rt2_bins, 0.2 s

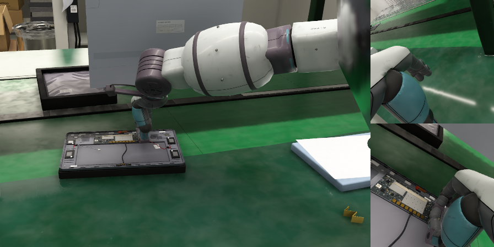R 765 -729 27, -1 0 -100, 56 -83 -1, 0, tips 24 50 133, 28 66 135, 9 54 88. L 781 -119 250, 0 0 -100, -100 0 0, 119, tips 22 14 152, 30 -130 154, 6 -130 154. Camera 272 118 534, 36 -83 -42, -91 -42 5

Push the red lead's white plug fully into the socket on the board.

0 127 128 121 128 128 128 255 128 128 128 128 128 128 128 128 127 128 128 128 128 128 128 0 128 128 128 128 128 128 128 128 128
